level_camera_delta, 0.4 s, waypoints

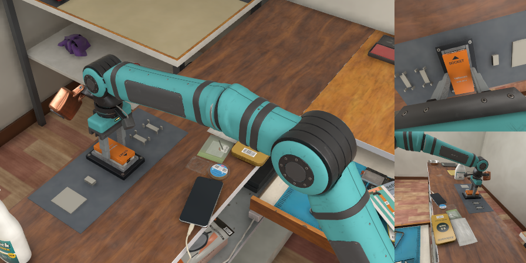R -226 965 974, -2 100 -6, -59 -6 -81, 47. Camera 1772, -1 68 73, 100 1 0

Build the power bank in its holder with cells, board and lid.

R500502496505500499486
